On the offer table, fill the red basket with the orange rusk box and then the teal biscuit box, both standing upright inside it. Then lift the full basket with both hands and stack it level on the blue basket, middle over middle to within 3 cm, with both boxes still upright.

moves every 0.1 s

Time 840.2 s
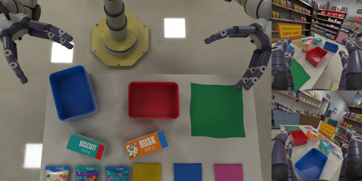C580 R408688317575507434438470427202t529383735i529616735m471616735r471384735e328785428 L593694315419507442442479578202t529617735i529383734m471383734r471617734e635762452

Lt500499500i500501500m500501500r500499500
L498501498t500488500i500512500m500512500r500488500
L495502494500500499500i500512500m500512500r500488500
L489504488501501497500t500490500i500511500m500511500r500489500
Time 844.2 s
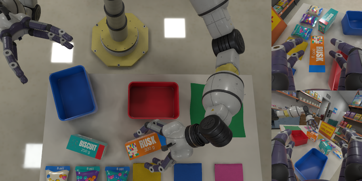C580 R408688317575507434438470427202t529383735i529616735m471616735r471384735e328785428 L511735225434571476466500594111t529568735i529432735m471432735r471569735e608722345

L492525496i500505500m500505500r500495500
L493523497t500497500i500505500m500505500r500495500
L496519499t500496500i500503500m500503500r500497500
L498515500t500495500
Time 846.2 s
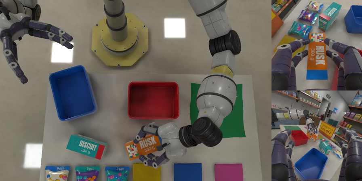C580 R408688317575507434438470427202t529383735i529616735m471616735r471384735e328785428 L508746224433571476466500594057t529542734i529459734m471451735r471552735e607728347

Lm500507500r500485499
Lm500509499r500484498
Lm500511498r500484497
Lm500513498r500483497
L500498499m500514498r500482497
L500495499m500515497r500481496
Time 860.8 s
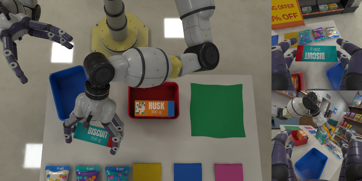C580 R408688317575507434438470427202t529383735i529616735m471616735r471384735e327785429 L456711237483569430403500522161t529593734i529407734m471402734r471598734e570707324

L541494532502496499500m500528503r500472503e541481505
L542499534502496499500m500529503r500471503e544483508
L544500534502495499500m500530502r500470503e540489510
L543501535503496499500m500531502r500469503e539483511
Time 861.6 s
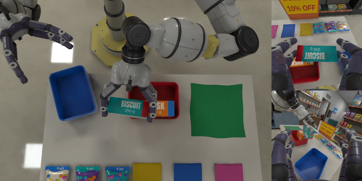C580 R408688317575507434438470427202t529383735i529616735m471616735r471384735e327785428 L492710267491568428401500511161t529593734i529407734m471402734r471598734e607697335

L543501534503495499500m500534502r500464502e537480519
L544500534503495499500m500535502r500463502
L542502533504495499500m500536502
L539504530503495499500m500537502r500462502
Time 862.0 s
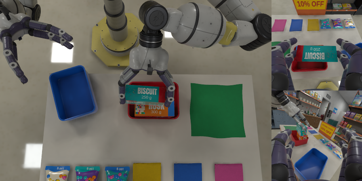C580 R408688317575507434438470427202t529383735i529616735m471616735r471384735e327785429 L510710282495569428400499505161t529593734i529407734m471403734r471598734e624693346

L534507527502496498500r500461502
L528508522502496498500m500538502r500460502
L519509515m500539502r500459502
L510509508m500540501
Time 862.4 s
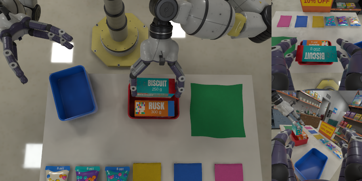C580 R408688317575507434438470427202t529383735i529616735m471616735r471384735e327785428 L521714290498570428400499502161t529593734i529407734m471403734r471598734e634692355

L505508504m500541501r500458501
Lr500457501
Lm500542501r500456501
L500499500501499500500r500455501
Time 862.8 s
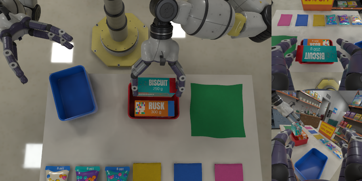C580 R408688317575507434438470427202t529383735i529616735m471616735r471384735e327785428 L521716291499570429400500501161t529593734i529407734m471403734r471597734e634693356

Lm500543501
Lm500544501r500454501
Lm500545501r500453501
L500501501
L500504501m500546500r500452500
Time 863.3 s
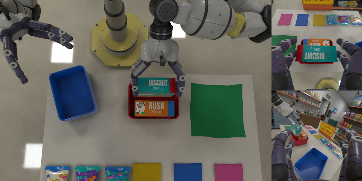C580 R408688317575507434438470427202t529383735i529616735m471616735r471384735e327785428 L521716291499571429400500501161t529593734i529407734m471403734r471597734e634693355

L500510500r500451500
L500518500m500547500
L500525500m500548500r500450500
L501531501
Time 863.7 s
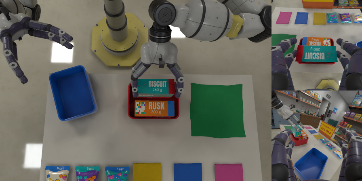C580 R408688317575507434438470427202t529383735i529616735m471616735r471384735e327785428 L521723291500571429400500500161t529593734i529407734m471404734r471596734e635696357

L500535501m500549500r500449500
L500535501
L500534501m500549500r500449500
L500530501m500550500r500448500
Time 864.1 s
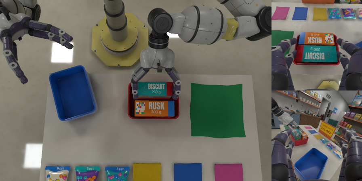C580 R408688317575507434438470427202t529383735i529616735m471616735r471384735e327785428 L522738291500570429400500500161t529593734i529407734m471404734r471596734e637703361

L500525501
L500518501m500551500r500448500
L500512501t500509500i500491500m500542504r500456504
L500507501t500517500i500483500m500533508r500466508
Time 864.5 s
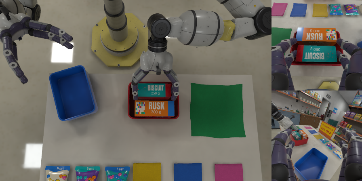C580 R408688317575507434438470427202t529383735i529616735m471616735r471384735e327785428 L521747291500570429400500500165t529595734i529405734m471404734r471595734e637707363

L500503501m500531508r500469508
Lt500507500i500492500m500529508r500472507
L500502500t500502500m500527506r500475505
Lm500524505r500478504
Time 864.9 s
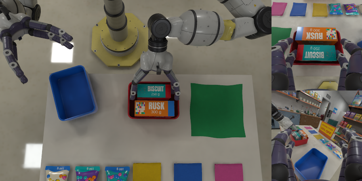C580 R408688317575507434438470427202t529383735i529616735m471616735r471384735e327785428 L522747291499570429400500500195t529610734i529390734m471403739r471595739e638707364

Lt500499500m500522503r500481503
Lt500499500m500519503r500483503
Lm500517502r500486502
Lm500514502r500489502
Lm500512501r500491501
Lm500510501r500494500
Lm500508501r500496500
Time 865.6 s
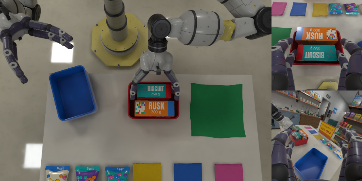C580 R408688317575507434438470427202t529383735i529616735m471616735r471384735e327785428 L522747291500571429400500500194t529610734i529390735m471402738r471597739e638707364

Lm500505501r500498500
Lm500503500r500500499
Lm500501500r500502499
Lm500499499r500504498
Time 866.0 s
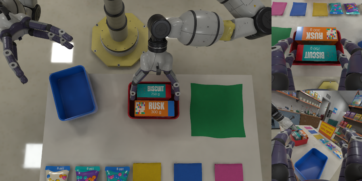C580 R408688317575507434438470427202t529383735i529616735m471616735r471384735e327785428 L522748291500571429400500501194t529610734i529390735m471400737r471600737e638707364

Lm500498499r500505498
Lm500496499r500507498
Lm500495499r500507499
Lm500494498
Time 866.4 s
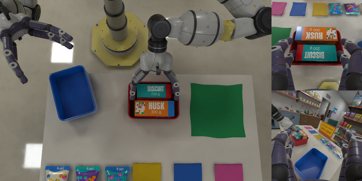C580 R408688317575507434438470427202t529383735i529616735m471616735r471384735e327785428 L521748291500571429400500501194t529610734i529390735m471396736r471608735e638707364

L501499500t500504500i500497500m500491498r500507499
L501496500t500507500i500493500m500489499r500508499e501494499
L501492500i500494500r500507500
L501485499m500496500
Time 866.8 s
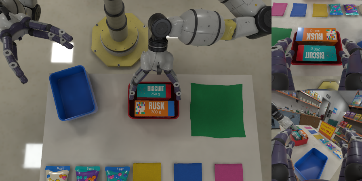C580 R408688317575507434438470427202t529383735i529616735m471616735r471384735e328785428 L522745291499571429400500501202t529617734i529383734m471384735r471617734e638705363

L502480499501501500500m500499500
L503477499502504499500
L504478498502507499500
L507483497503510499500
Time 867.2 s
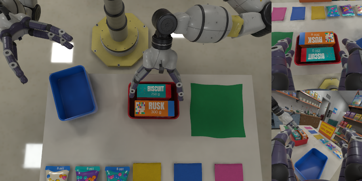C580 R408688317575507434438470427202t529383735i529616735m471616735r471384735e328785429 L523736290495572431400501508202t529617734i529383734m471383734r471617735e641700364

R501500500 L508490496504512499500
R504502498501499501500 L509495496504514499500
R509504496502498502500 L510498495505516499500
R517508493503497503500 L511500496505518500500
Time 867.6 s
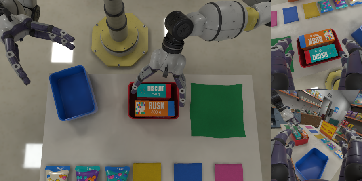C580 R411690316576509436440470426202t529383735i529616735m471616735r471384735e327784427 L526735289484577439405503530202t529617734i529383734m471383734r471617735e650692374

R524512490504496504500e505494482 L511500496504518501500
R532516487505495505500e507491475 L511500496503517501500
R538518484506493507500e507487469 L511501495502517501500
R542521482507492508500e508484464 L511501495502518502500
